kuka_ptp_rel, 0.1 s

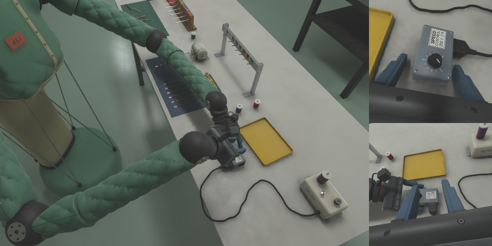R joints 53 37 -45 91 -114 57 -8, 973 -163 206, 57 56 -60, 70 -71 0, 39. L joints 52 20 -60 78 -121 43 -9, 969 -74 20, 48 -62 -62, -79 -61 0, 80. Torso joints 691. Camera 911 -618 907, -15 57 -81, 97 25 0

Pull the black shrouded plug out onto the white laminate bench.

L: PTP_REL {A1 0.01, A2 0.00, A3 -0.01, A4 -0.03, A5 0.05, A6 0.03, A7 -0.04}
L: GRIP(40.0)
